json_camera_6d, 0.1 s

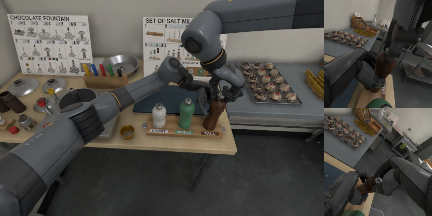R 194 -41 499, 0 66 75, 99 10 -9, 23, tips 14 25 124, 25 64 124, 6 66 124, -13 41 61. L 190 9 564, 31 95 -2, -92 29 -25, 38, tips 16 -18 124, 26 -74 124, 6 -71 124, -14 -43 56. Base. Head 0 49. Camera 1396, 0 -66 -75
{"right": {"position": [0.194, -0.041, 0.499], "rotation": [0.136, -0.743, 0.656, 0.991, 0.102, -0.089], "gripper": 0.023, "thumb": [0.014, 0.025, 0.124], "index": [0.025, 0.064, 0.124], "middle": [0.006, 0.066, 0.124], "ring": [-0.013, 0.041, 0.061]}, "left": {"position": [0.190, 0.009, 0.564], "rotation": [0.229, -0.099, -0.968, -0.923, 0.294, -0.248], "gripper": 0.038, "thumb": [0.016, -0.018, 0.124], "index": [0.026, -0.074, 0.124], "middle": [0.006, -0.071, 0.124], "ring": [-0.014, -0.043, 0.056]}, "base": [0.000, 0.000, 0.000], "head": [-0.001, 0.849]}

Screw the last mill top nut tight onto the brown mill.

{"right": {"position": [0.194, -0.041, 0.498], "rotation": [-0.168, -0.745, 0.646, 0.986, -0.126, 0.112], "gripper": 0.031, "thumb": [0.016, 0.022, 0.124], "index": [0.026, 0.069, 0.124], "middle": [0.006, 0.071, 0.124], "ring": [-0.013, 0.041, 0.064]}, "left": {"position": [0.190, 0.009, 0.563], "rotation": [0.227, -0.098, -0.969, -0.923, 0.297, -0.246], "gripper": 0.023, "thumb": [0.017, -0.034, 0.121], "index": [0.025, -0.065, 0.123], "middle": [0.006, -0.068, 0.123], "ring": [-0.013, -0.042, 0.057]}, "base": [0.000, 0.000, 0.000], "head": [-0.002, 0.850]}
